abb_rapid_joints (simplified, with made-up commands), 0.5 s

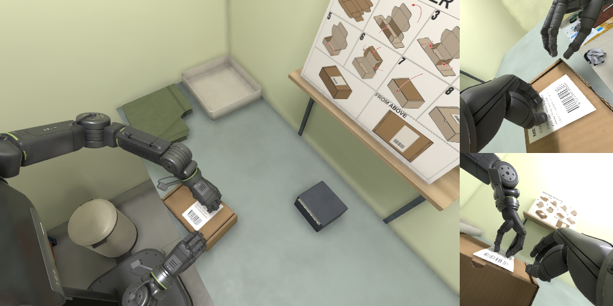R joints 14 50 -79 126 -72 -66 113, 390 -92 907, 76 29 -58, 61 -3 79, 15, tips 13 26 104, 17 52 105, 3 53 106, -11 53 102, -24 55 92. L joints 51 27 -69 98 65 -58 -14, 471 -20 884, 1 -2 -100, -28 96 -2, 18, tips 13 -24 104, 18 -55 105, 3 -54 105, -11 -55 103, -23 -56 92. Torso joints 762. Base. Camera 376 -316 1650, 30 46 -84, 82 -57 -2
T_ROB_R: MoveAbsJ [14.3,49.6,-79.0,126.0,-72.4,-66.4,113.2], v10, fine, tool0;
T_ROB_R: g_MoveTo 14.5;
T_ROB_R: Set_thumb [13.0,25.6,104.3];
T_ROB_R: Set_index [17.5,52.4,105.4];
T_ROB_R: Set_middle [3.4,53.0,105.6];
T_ROB_R: Set_ring [-10.9,53.4,102.2];
T_ROB_R: Set_little [-23.6,55.0,92.2];
T_ROB_L: MoveAbsJ [50.7,27.3,-68.8,97.6,64.6,-57.5,-13.9], v10, fine, tool0;
T_ROB_L: g_MoveTo 17.7;
T_ROB_L: Set_thumb [12.5,-24.0,104.4];
T_ROB_L: Set_index [18.2,-54.7,105.3];
T_ROB_L: Set_middle [3.4,-53.9,104.7];
T_ROB_L: Set_ring [-10.7,-55.4,102.6];
T_ROB_L: Set_little [-23.3,-56.3,91.9];
Set_torso [762.4];
Set_base [0.0,0.0,0.0];

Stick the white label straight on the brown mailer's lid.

T_ROB_R: MoveAbsJ [19.6,47.7,-75.8,118.7,-65.1,-61.5,123.4], v150, fine, tool0;
T_ROB_R: Set_thumb [13.0,26.0,104.4];
T_ROB_R: Set_index [17.5,52.4,105.6];
T_ROB_R: Set_middle [3.4,52.9,105.6];
T_ROB_R: Set_ring [-10.9,53.4,102.3];
T_ROB_R: Set_little [-23.6,54.9,92.2];
T_ROB_L: MoveAbsJ [50.4,27.3,-68.9,97.4,64.5,-57.0,-14.3], v10, fine, tool0;
T_ROB_L: g_MoveTo 18.3;
T_ROB_L: Set_thumb [11.9,-24.3,105.2];
T_ROB_L: Set_index [18.2,-54.9,105.3];
T_ROB_L: Set_middle [3.3,-54.0,104.7];
T_ROB_L: Set_ring [-10.7,-55.3,102.6];
T_ROB_L: Set_little [-23.4,-56.2,91.9];
Set_torso [761.1];
Set_base [0.1,-0.1,0.0];
